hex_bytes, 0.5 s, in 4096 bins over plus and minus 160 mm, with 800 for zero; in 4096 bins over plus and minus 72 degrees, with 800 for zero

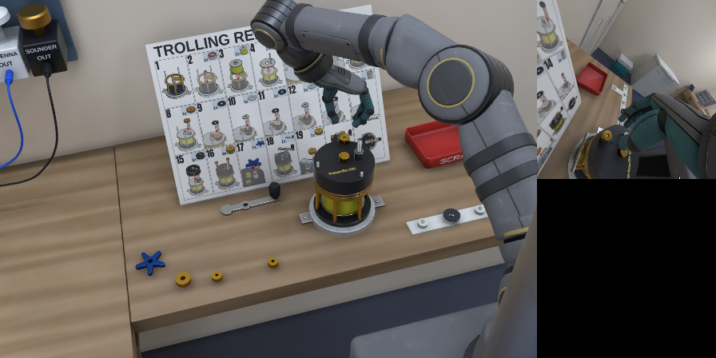R 93 655 797, 0 100 0, 99 0 -11, 21, tips 13 22 105, 20 57 105, 6 56 105. Base. Camera 1658, -4 70 71, 100 6 0

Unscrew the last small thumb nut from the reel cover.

800800994800800800BBE800800800800800800800800800800800800
